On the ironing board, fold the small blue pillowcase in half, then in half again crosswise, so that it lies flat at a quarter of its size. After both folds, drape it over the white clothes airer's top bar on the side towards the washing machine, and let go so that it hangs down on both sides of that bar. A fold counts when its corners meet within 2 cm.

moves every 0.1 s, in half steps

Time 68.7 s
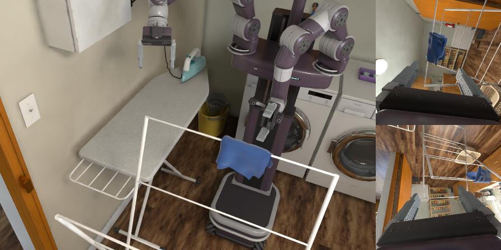C539 R483637488503571430600500505094e535573566 L579686475456489411496599490094e606623527

hold
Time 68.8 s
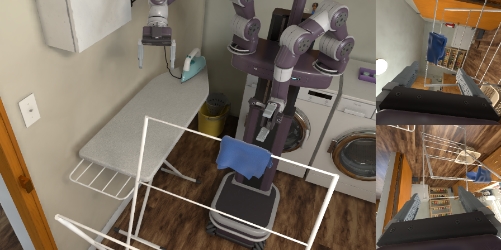C539 R483637488503571430600500505094e535573566 L579686475456489411496599490094e606623527

done
